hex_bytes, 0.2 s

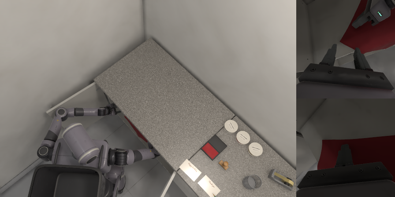R -120 1984 764, -23 70 67, 97 20 13, 0. L -265 1907 736, 57 70 43, 23 36 -90, 51. Camera 2509, -1 92 39, 100 1 0

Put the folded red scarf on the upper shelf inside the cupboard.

7F680480B800800800FFF80080080080080080074E
